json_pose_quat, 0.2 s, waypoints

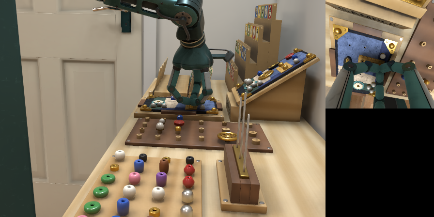R 323 -54 24, 0 0 -100, -73 -68 0, 0, tips 0 -8 138, 7 4 138, -8 4 137. Base. Camera -110 -777 248, 42 86 -27, 90 -44 2
{"arm": {"position": [0.323, -0.054, 0.024], "rotation": [0.001, -0.918, 0.397, 0.000], "gripper": 0.000, "thumb": [0.000, -0.008, 0.138], "index": [0.007, 0.004, 0.138], "middle": [-0.008, 0.004, 0.137]}, "base": [0.000, 0.000, 0.000]}

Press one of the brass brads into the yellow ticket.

{"arm": {"position": [0.323, -0.054, 0.019], "thumb": [0.000, -0.003, 0.134], "index": [0.000, 0.000, 0.132], "middle": [-0.001, 0.000, 0.132]}}
